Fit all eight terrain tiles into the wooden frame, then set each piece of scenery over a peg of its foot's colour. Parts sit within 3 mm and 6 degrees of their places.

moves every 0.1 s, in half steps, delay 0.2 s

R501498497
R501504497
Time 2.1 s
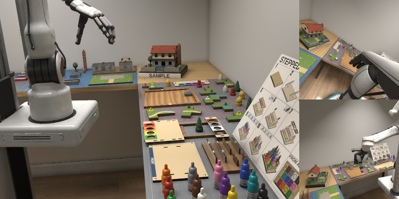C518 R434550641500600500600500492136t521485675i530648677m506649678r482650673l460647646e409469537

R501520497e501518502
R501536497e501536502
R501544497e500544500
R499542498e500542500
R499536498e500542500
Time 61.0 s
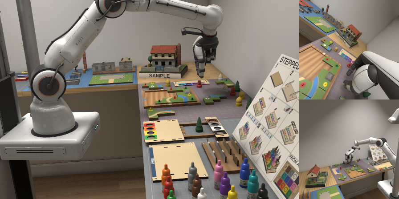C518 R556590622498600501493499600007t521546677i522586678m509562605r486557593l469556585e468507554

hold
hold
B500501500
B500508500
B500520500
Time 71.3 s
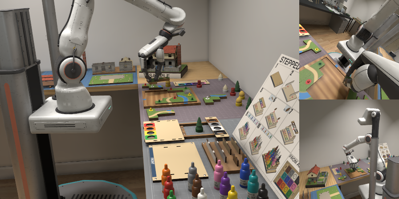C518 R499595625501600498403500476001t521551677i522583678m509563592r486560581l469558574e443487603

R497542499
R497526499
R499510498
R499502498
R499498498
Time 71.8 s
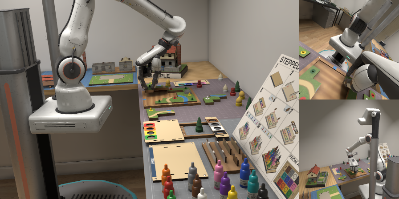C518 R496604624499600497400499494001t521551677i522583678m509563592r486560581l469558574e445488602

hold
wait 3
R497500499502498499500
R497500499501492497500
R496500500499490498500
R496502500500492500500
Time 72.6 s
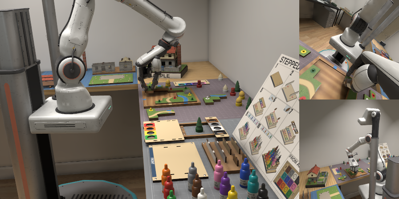C518 R496604624500600498400500493001t521551677i522583678m509563592r486560581l469558574e445488602

R497506499500494500500
R497508499
R497508499
R498508496
R499508498
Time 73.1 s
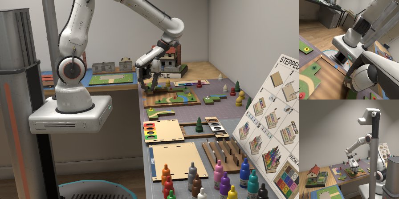C518 R495606624501600498401500486001t521551677i522583678m509563592r486560581l469558574e445488603

R498506501
hold
R496502502
hold
hold
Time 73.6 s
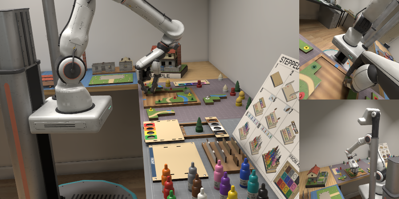C518 R495608624501600498401500486001t521551677i522583678m509563592r486560581l469558574e446488603

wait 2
Rt500506498i501495498m500500501r500499501l500500501
Rt500502499i500498499m500498505r500498505l500500503
Rt500497500i500502500m500499505l501498505
R499500498t500495500i500503500m499499510r500498510l501497509
Ri499503500l501498507
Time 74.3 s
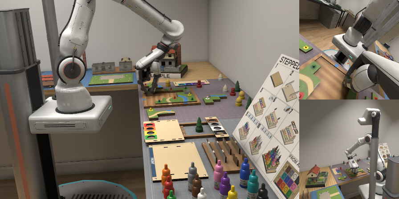C518 R495608624501600498401500486001t522551677i522584678m509562595r486559584l469558576e446488603

Rm500500507r500499507l501499505
hold
Rm500500503l500500501
hold
hold
R498472496500498500500
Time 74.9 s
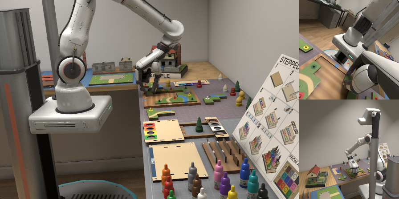C518 R495608624501600498401500486007t522546677i522587678m509562605r486557594l470555585e446488603

R502448488500492500500
R509458459500472500500
R516484429500450500500
R520496412500438500500
R522498407498434501500
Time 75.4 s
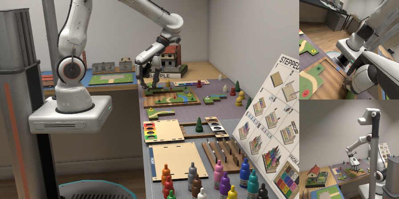C518 R496601620501600499403501476007t522546677i522587678m509562606r486557594l470555585e442487602

R524498406498434501500
R524500406496434500500
R521500405496434500500
R522498407496434500500i501500500m499500500
R524498406497434499500
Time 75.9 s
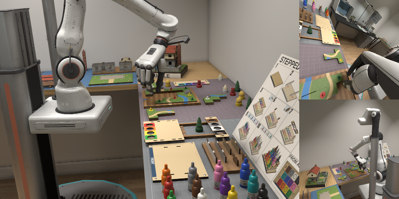C518 R503601594501600502438502421007t522546677i522587678m509562606r486557594l470555585e435484597

R523498408497434499500
R521498409495434498500
R519502414495440498500
R513522438497456497500
R507540465497474497500
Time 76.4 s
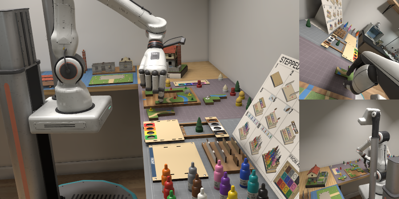C518 R510601569499600502496502400007t522546677i523587678m508562606r486557594l470555585e420482592

R503540486495488498500
R500530496
R500516500
hold
hold
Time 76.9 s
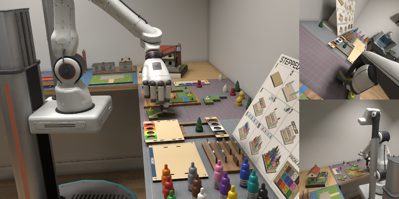C518 R511610562500600501514501401007t522546677i523587678m508562606r486557594l470555585e420482591

R497500499
hold
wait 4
R500502500t499500500
hold
Rm499500500
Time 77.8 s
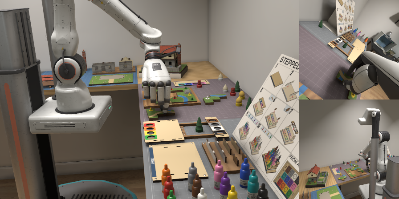C518 R511610562500600500514500401007t522546677i523587678m508562606r486557594l470555585e420482591

Ri499500501
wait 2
R500500500i499500500m499500500
R498498501
R498498501
Ri500500499m499500500
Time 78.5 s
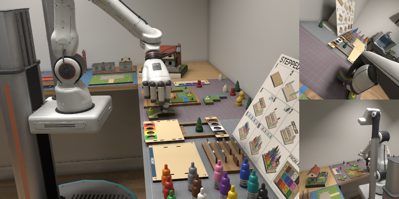C518 R511610562500600500514500401006t521546677i523586679m507562606r486557594l470555585e420482591

Rm498500500
Ri500501499
Ri501502500m498500499
Ri502503501
Ri503503501m498499499
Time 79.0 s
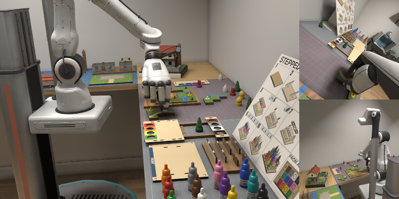C518 R511610562500600500514500401005t521546677i524583677m506562607r486557594l470555585e420482591

Rm498499499
Rt500504500i501500501
Rt501506500i501498501
hold
Rt500506500i500495500
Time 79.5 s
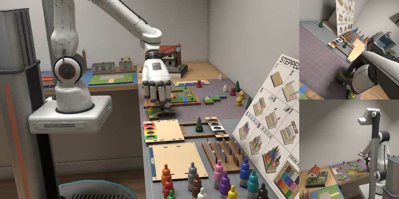C518 R511610562500600500514500401004t521548677i527584678m504562606r486557594l470555585e420482591

Rt500501500i499495500m501500500
Ri498494499m502500500
Rt501505498i498497498m503500499r500500499
Rt501509497i498494497m502500496r500500496l501501497
Rm502499495l501501496
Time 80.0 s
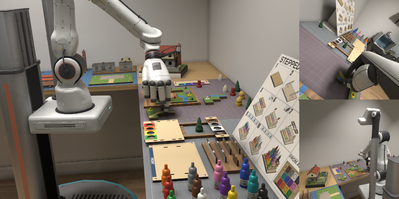C518 R511609562500600500514500401000t521550677i527580679m505562605r486557594l470555585e420482591

Rm501500495r500500496
Rm501500495r500500496l501501496
Ri500493498m501500496r500500496
Rm501500496r500500496l500501497
R499496498m501500496r500501496l500500497
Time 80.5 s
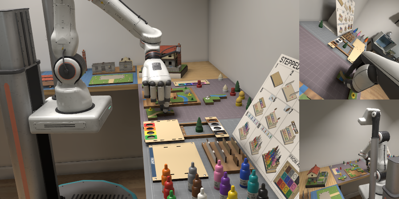C518 R511609562500600500514500401000t520550677i525582679m508562599r486557588l470557579e420482591

R500474500i499493498m501500496r500501496l500500497
R502452504501504502500m501501496l500501497
R505444522500520500500r499502498
R509450544500538500500
R513470562501550502500
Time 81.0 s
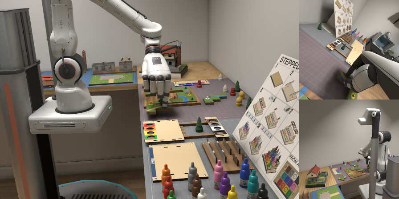C518 R511603563500600500510500401000t520551677i523583679m509562593r486558583l470558575e417482591

R516492571503560501500
R516502571503562501500
R515502572501562502500
R515502574501562502500
R515502574503562501500r500501499
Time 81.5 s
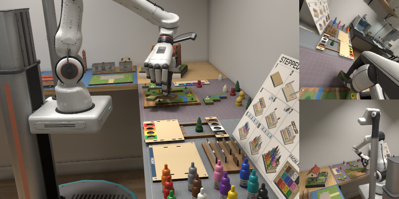C518 R515597580501600500460500409001t521551677i523583679m510563592r486559582l469558574e432484594

R514502570503560501500t500502500i500498499
R514502570502560499500t500496502i500501501m499499514r500498512l501497510
R509502544502538499500t500499501i500499501
Rt500501501r500498510
R497498499t500504500i500496500
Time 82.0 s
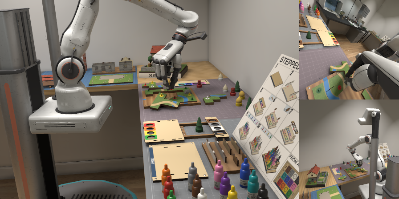C518 R520597600501600498417499444000t522556676i523577678m509561599r486558588l470556579e451490600

R497498499t500502500i500498500
R499500498500500500500t500499500i500499500
Rt500496500i500503500
Rt500492500i499508500
R497498499t500491500i499511500
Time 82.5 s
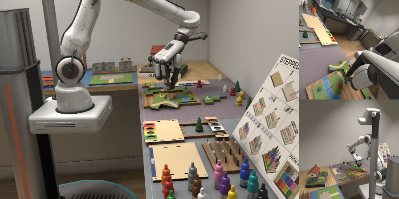C518 R520597600500600498416499446000t521556677i523576679m509562605r486557594l470555584e453491601

hold
Rt500496500
hold
hold
hold
hold
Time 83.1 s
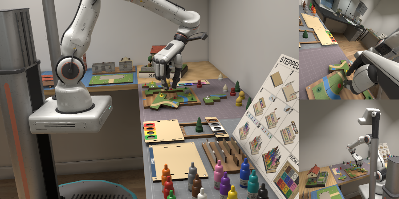C518 R520597600500600498416499446006t521547677i522586678m509562606r486557594l470555584e453491601

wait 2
R496498484506488498500
R495500467516474496500
R492500449524462495500
R490500439527454493500
R490500435530450494500
R494502438531452496500
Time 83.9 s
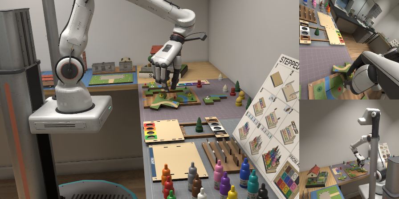C518 R519598594502600509427508432007t521546677i522586678m509562606r486557594l470555584e446488597

R496514448524460496500
R496524463516472498500
R497526482508486499500
R498524494
R499514498497500499500
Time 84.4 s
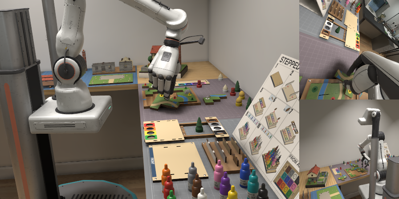C518 R517602581497593536460532414007t521546677i522586678m509562606r486557594l470555584e435484591

hold
hold
hold
hold
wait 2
R498510501
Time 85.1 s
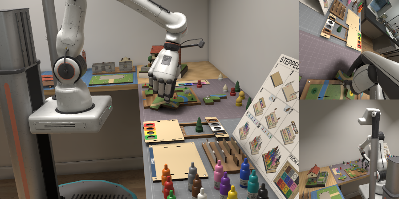C518 R517604580497593536461532414007t521546677i522586678m509562606r486557594l470555584e437485591

R499520503
R499516503
R498504501501500497500
hold
hold
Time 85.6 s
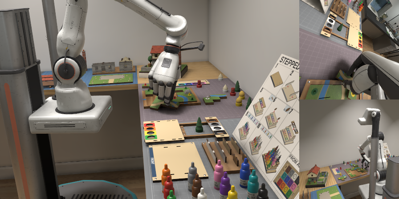C518 R517607581497593535461531414006t521546677i522586678m509562606r486557594l470555584e438485591

Ri499502500
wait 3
R500498500
R500494500499500503500i499502500
hold
Ri500501500
hold
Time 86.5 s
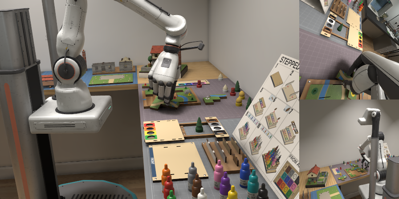C518 R517607581497593535461531413007t521546677i522587678m509562606r486557594l470555584e438485591

Ri500500501
Ri500500501
Ri500499500
Ri500499499
hold
hold
R497502499
R497504499502500499500
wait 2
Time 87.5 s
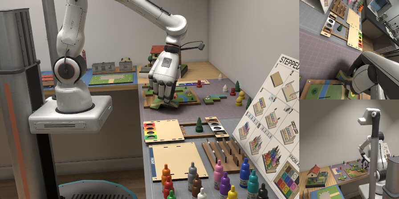C518 R517607581497593535461531413007t521546677i522586678m509562606r486557594l470555584e438485591

Ri500502501
Ri499502501
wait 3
R500498500499498498500
R500496500
hold
hold
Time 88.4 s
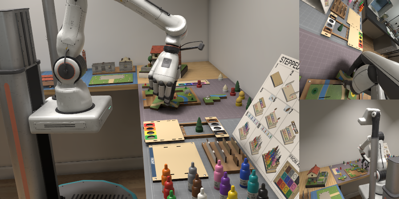C518 R518607581497593536462532413007t521546677i522587679m509562606r486557594l470555584e437485591

hold
Ri500500499
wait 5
R498502501
hold
hold
hold
Ri500501501
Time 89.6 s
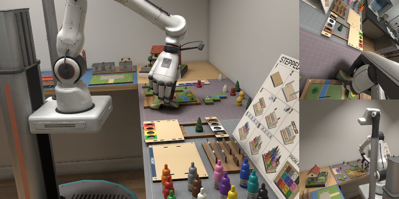C518 R518607581497593536462532413007t521546677i522586678m509562606r486557594l470555584e437485591

hold
hold
hold
R499498498500498500500
R499494498500496500500
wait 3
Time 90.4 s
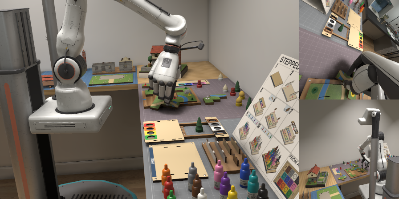C518 R518607581497593536463532413007t521546677i522587678m509562606r486557594l470555584e437485591

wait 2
R500502500499500498500
R500506500
R498504501501502497500
hold
R497500499500500500500
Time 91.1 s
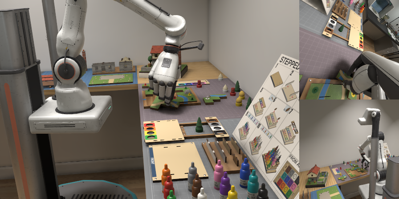C518 R518607581497594535464532413007t521546677i522587678m509562606r486557594l470555584e437485591

hold
R498500501i499500500
hold
hold
hold
Rt500505500i501494500
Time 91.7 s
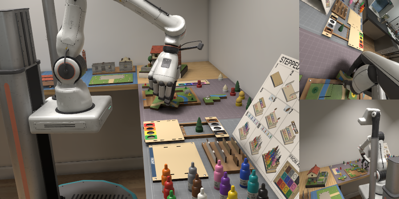C518 R518607581498594535463532413007t521546677i522586678m509562606r486557594l470555584e437485591

hold
Rt500505500i501494500
Rt500505500i501494500
Rt500503499i500497499
Rt500506498i501494498m500500496r500500497l500500498
Rt500507497i501493497m500499495r500500496l501500496
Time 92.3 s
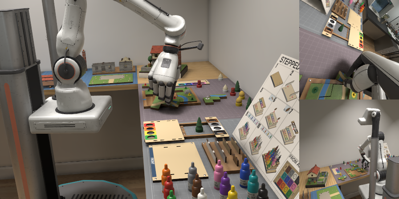C518 R518607581498593535463532413000t522550677i523581679m509562606r486557594l470555584e437485591

Rr500500496
Rm500500495r500500496l501501496
Rm500500495r500500496l501501496
hold
R499486498m500500496r500501496l500501497
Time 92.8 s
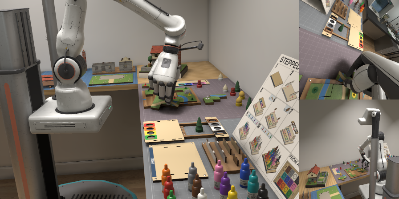C518 R518607581498593535463532413001t521549677i523581679m509561600r486557589l470556580e437485591

R500462500m500500496r500501496l500501497
R499450513496512500500
R502456536490530502500m500501497r499502498l500501498
R506472556486544503500
R506488567484554502500
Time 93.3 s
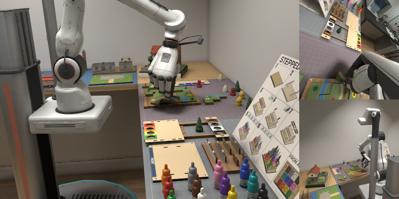C518 R518601582499594534460531414001t521549677i523581678m509562594r486558583l470557575e434484591

R507498569483556505500r500502499
R507500570483558507500
R509502570486558508500
R509502570487558510500
R511500569487558512500
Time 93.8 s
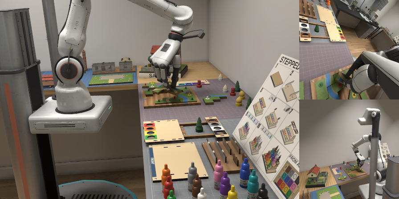C518 R520597596508598518426518435001t521549677i523581679m509563592r486560582l469558574e444487596

R511500569488558513500
R508510555492548512500
R504528535497530508500
R502536514501516502500
R500528504
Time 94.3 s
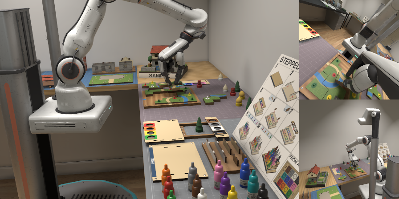C518 R523597616501600498401501485001t521549677i523581678m509563592r486561582l469558574e461495603

R497514499
hold
R499500498
hold
hold
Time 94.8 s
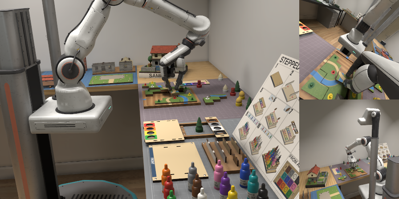C518 R523604618500600498400500492001t521549677i523581679m509563592r486561582l469558574e464498604

R497498499
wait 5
R497498497
hold
hold
hold
R497498499500504500500
R494500496500508500500
R493502494500510500500
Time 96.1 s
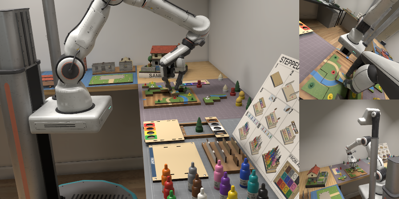C518 R523604618500600498400500492001t521549677i523581679m509563592r486561582l469558574e464497603

R494502496500510500500
R495504498500506500500
R497508497
R497510497
R497508499
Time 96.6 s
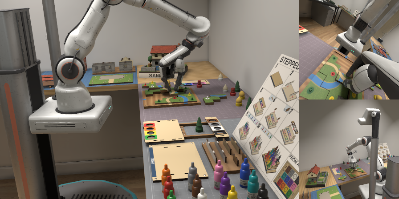C518 R522605617500600498400500500001t521549677i523581679m509563592r486561582l469558574e464497602

R499506498
R499504498
R500502500500502500500
hold
hold
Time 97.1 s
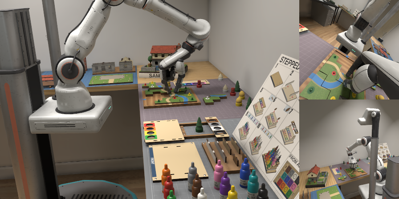C518 R522607617500600498400500500001t521549677i523581678m509563592r486561582l469558574e465498603

hold
Rt501507498i501495498r500499501l500500501
Rt501503499i500499499m500498504r500497504l500500504
Rt500499500i499504500m500499506r500498505l500498504
Rt501497500i499505500m500499512r500498510l501497509
Ri499506500
Ri499503500m500500507r500499506l501499506
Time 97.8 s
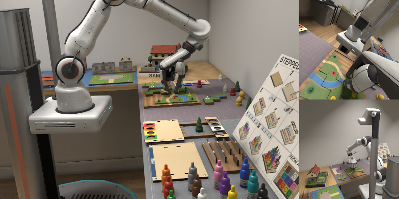C518 R522608617500600498400500501001t521549677i523582678m509561596r486558585l469558577e465498603

Rt500499500
Rr500500501
hold
hold
R496482495500492500500
R493468494500482500500
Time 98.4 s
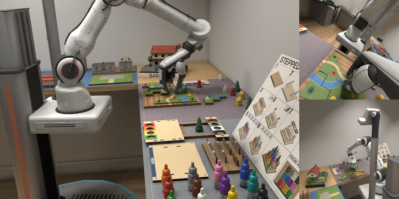C518 R522608617500600498400500501006t522546677i522587678m509561606r486557594l470555585e465498603

R485474491502464499500
R479492485500446500500
R478500483500438500500
R476500484498438501500
R478498483498438501500
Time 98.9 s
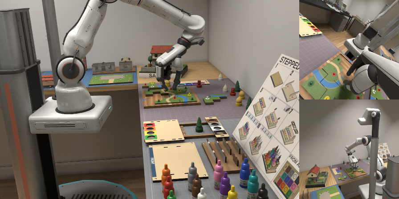C518 R519603615501600499405501469007t522546677i522587678m509561606r486557594l470555585e460495604

R478498483498436501500
R476498484498436501500
R476500484498438501500
R478500483498438501500
R478498483500438500500
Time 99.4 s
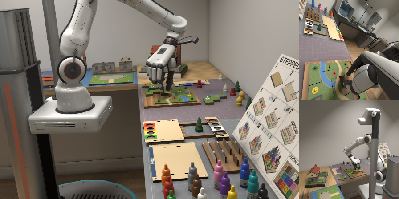C518 R513603611501600500439501420007t522546677i522587678m509561606r486557594l470555585e447489605

R476498484500436500500
R476500484498440501500
R481512486498450501500
R485526491500462500500
R491530493500480500500
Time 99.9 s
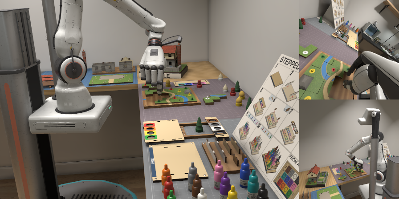C518 R508604607500600501489501401007t522546677i522587678m509561606r486557594l470555585e430483599

R497524497
R501514497500500500500
R503502497
R502498495
R502498495
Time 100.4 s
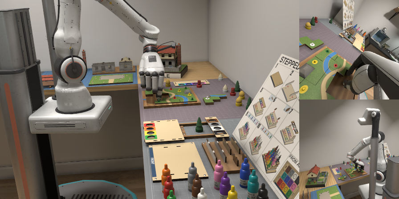C518 R506610605500600500507501400007t522546677i522587678m509561606r486557594l470555585e427483598

R503500497
R503500497
R502500495
R502498495
R503498497
